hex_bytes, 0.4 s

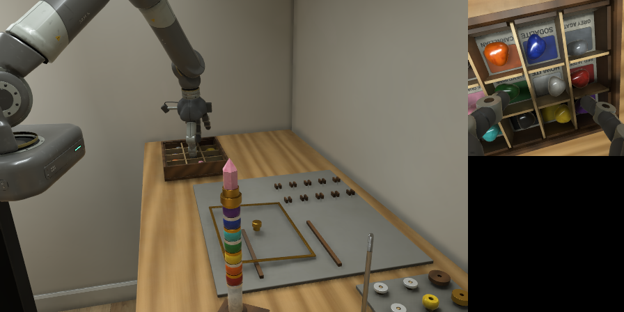R -148 422 1276, 0 99 13, 6 -13 99, 100, tips 0 -64 176, 30 123 159, 0 60 178, -30 125 156. Base. Camera 486, -1 35 94, 100 3 0

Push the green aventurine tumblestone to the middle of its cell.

80286180980080080059280080D7FF800800800800800800800800800800800800
